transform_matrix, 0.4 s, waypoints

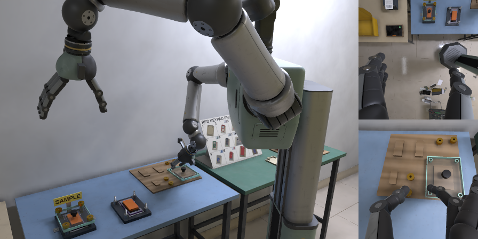R 319 -451 890, 41 -49 -77, -77 -64 1, 36, tips 0 -28 145, 23 102 129, 0 26 146, -23 97 134. L 592 258 1386, 20 -17 -97, -87 -49 -9, 126, tips 0 76 145, 23 -74 147, 0 -74 147, -23 -74 147. Base. Camera 337 1012 1588, -2 -96 -29, -100 1 1
right matrix: 0.499 -0.765 0.407 0.319 -0.584 -0.644 -0.495 -0.451 0.641 0.009 -0.768 0.890; gripper: 0.036; thumb: 0.000 -0.028 0.145; index: 0.023 0.102 0.129; middle: 0.000 0.026 0.146; ring: -0.023 0.097 0.134
left matrix: 0.454 -0.869 0.195 0.592 -0.858 -0.486 -0.167 0.258 0.240 -0.092 -0.966 1.386; gripper: 0.126; thumb: 0.000 0.076 0.145; index: 0.023 -0.074 0.147; middle: 0.000 -0.074 0.147; ring: -0.023 -0.074 0.147
base: 0.000 0.000 0.000

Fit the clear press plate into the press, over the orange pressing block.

right matrix: 0.466 -0.824 0.323 0.306 -0.677 -0.567 -0.470 -0.456 0.570 0.001 -0.822 0.868; ring: -0.023 0.102 0.129
left matrix: 0.455 -0.869 0.195 0.591 -0.858 -0.486 -0.166 0.257 0.239 -0.092 -0.967 1.387
